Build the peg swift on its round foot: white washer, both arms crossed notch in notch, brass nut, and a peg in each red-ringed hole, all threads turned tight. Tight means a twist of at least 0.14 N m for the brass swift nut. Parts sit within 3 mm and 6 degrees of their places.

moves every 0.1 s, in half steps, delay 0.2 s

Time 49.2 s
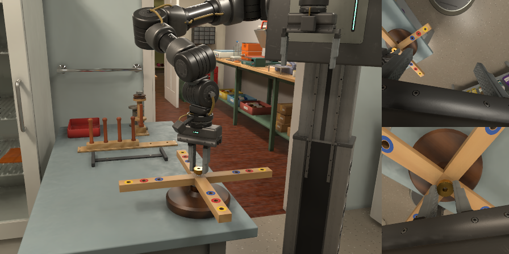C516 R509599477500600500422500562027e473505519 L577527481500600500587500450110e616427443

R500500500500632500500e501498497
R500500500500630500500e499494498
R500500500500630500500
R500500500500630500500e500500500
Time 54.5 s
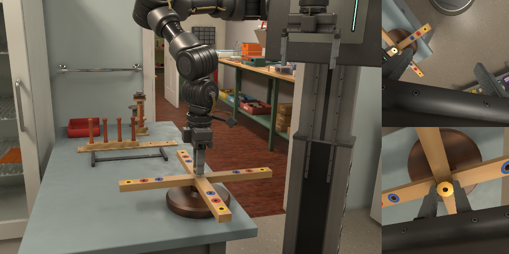C516 R508599476500600499516499401027e475491511 L577527481500600500587500450110e616427443

R501500502500628500500
R501500502500630500500
R501500502500630500500
R500500500500630500500
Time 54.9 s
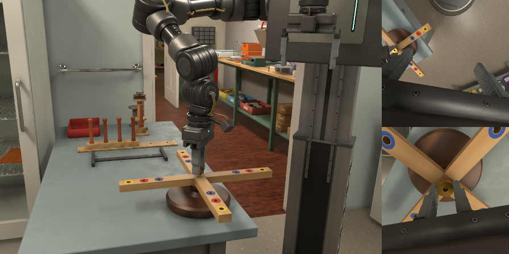C516 R508599477500600500443499418027e474496514 L577527481500600500587500450110e616427443

R500500500500630500500e496518511
R500500500500632500500
R500500500500630500500
R500500500500630500500
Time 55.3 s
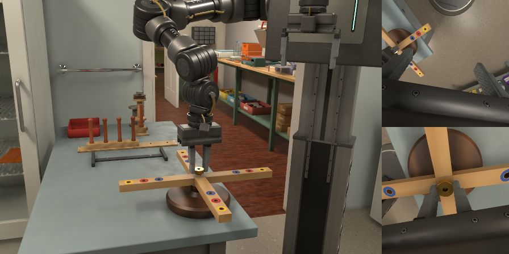C516 R508599477500600500401500489027e473500516 L577527481500600500587500450110e616427443

R500500500500630500500
R500500500498630501500e498518510
R498500501498630501500
R498500501500630500500e499514507
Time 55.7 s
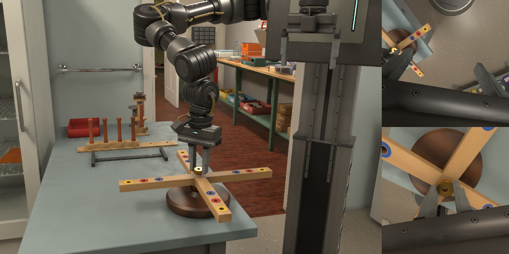C516 R509599477500600500426500567027e473504518 L577527481500600500587500450110e616427443

R498500501500628500500e498498501
R498500501500630500500
R498500501500630500500e500498500
R498500501498630501500e500498500
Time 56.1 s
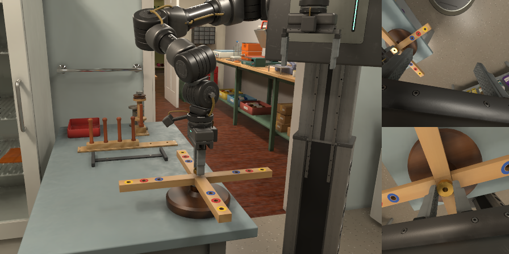C516 R509599476500600500502500600027e473505518 L577527481500600500587500450110e616427443

R498500501498630501500
R499500503500630500500e498498501
R499502503500630500500e499494498
R499502503500630500500
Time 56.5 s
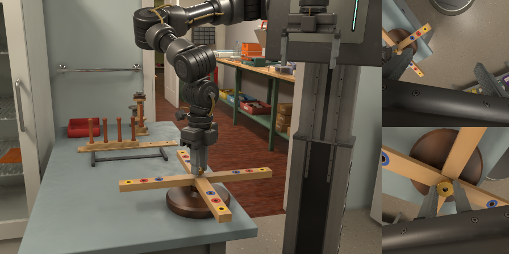C516 R509599476500600500576500565027e473506519 L577528481500600500587500450110e616427443

R499502503500628500500
R499502503500628500500e500518509
R499502503500620500500
R499500503500582500500
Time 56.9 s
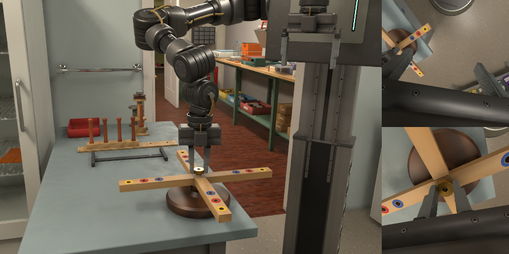C516 R508599476500600500599500485027e473507519 L577527481500600500587500450110e616427443

R499500503500538500500
hold
hold
R501500502501500502511
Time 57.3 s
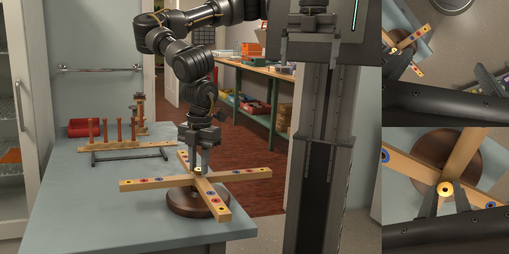C516 R508599476500600500581500442027e473508520 L577528481500600500587500450110e616427443

hold
R501500502
hold
R500500500500492500500
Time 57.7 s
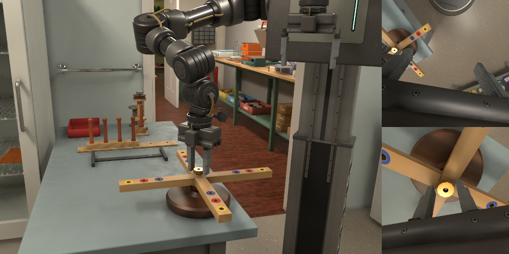C516 R508599477500600500581500441038e473508520 L577527481500600500587500450110e616427443

R502500499500452500500
R502500499500408500500e499486494
R502500499500380500500
R500500500500372500500
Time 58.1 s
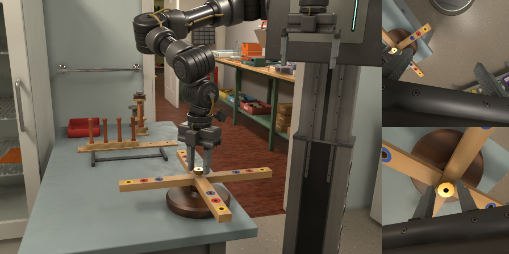C516 R508599477499600500590501457038e473508519 L577527481500600500587500450110e616427443

R500500500500370500500e498476492
R500500500500370500500
R500500500500372500500
R500500500502372499500
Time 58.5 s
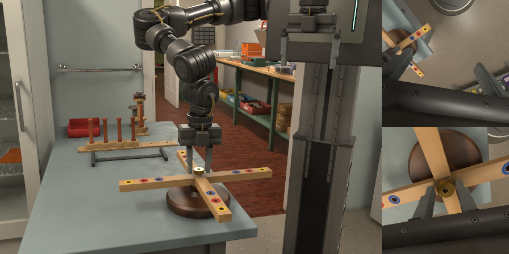C516 R508600477500600500592500538038e473503518 L577527481500600500587500450110e616427443

R500500500500370500500e503476487
R500498500500372500500
R501498502500372500500
R500498500500372500500
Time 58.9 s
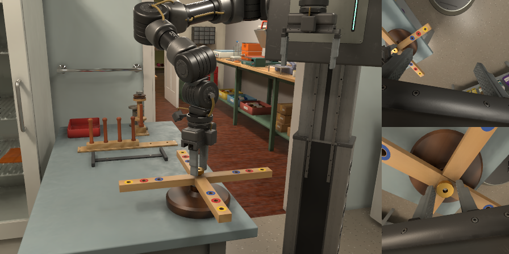C516 R508600477500600500533500594038e473499516 L577527481500600500587500450110e616427443

R500500500500372500500e506478486
R499500498500372500500
R500500500500370500500
R500500500500372500500
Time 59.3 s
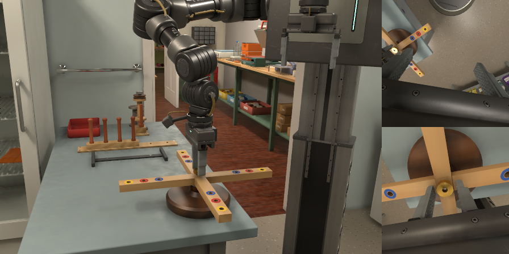C516 R508599477500600500451500587038e474495513 L577527481500600500587500450110e616427443

R502500499500370500500e508478485
R500500500500372500500e502486495
R500500500500372500500
R501500502500370500500e497500504
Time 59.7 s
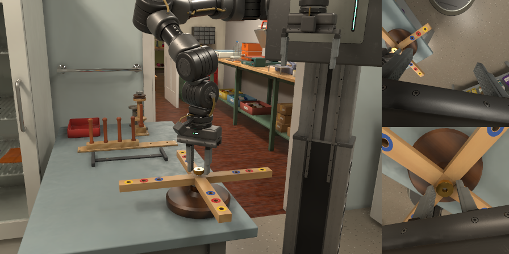C516 R508599476500600500402500521038e475492511 L577528481500600500587500450110e616427443

R500500500500370500500e497502504
R500500500500372500500
R500500500500372500500e497502504
R500498500500372500500
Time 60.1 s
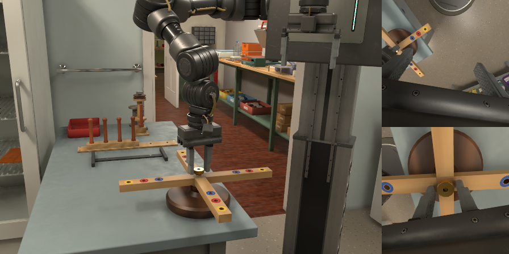C516 R508599477500600500419500441038e475492511 L577528481500600500587500450110e616427443

R500500500500372500500e500500500
R500500500500378500462e500500500
R500500500500418500500
R500500500500462500500
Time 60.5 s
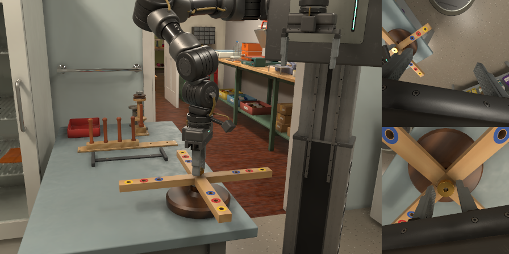C516 R508599477500600500490500400038e475492511 L577527481500600500587500450110e616427443

hold
hold
hold
R501500502500508500500
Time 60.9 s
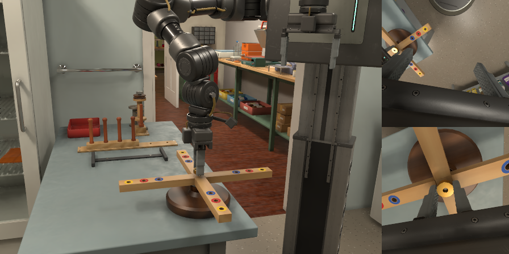C516 R508599476500600500516500401027e475492511 L577527481500600500587500450110e616427443

R501500502500548500500
R501500502500592500500
R501500502500620500500
R501500502500628500500
R501500502500628500500
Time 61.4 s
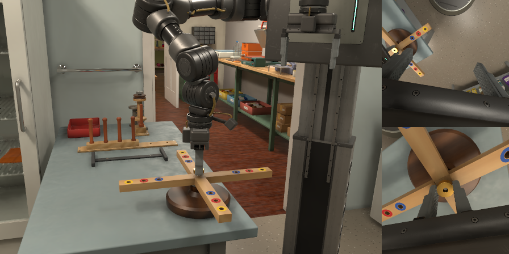C516 R508599476500600500478500402027e474495513 L577528481500600500587500450110e616427443

R501500502500630500500
R501500502500628500500
R501500502500628500500e496518511
R501500502499628498500
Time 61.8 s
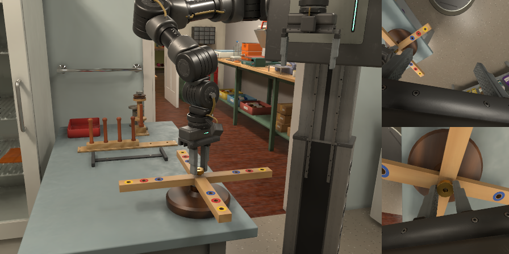C516 R508599476500600500413499451027e473499515 L577527481500600500587500450110e616427443

R501500502500630500500
R501500502500630500500
R501500502500630500500e498518510
R501500502500628500500
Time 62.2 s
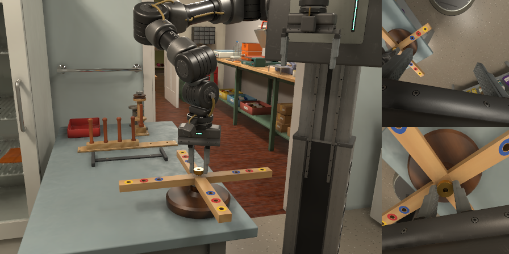C516 R508600476500600500406500533027e473503517 L577527481500600500587500450110e616427443

R501500502500628500500
R501500502500630500500e499502503
R501500502498630501500
R501500502500630500500e500498500
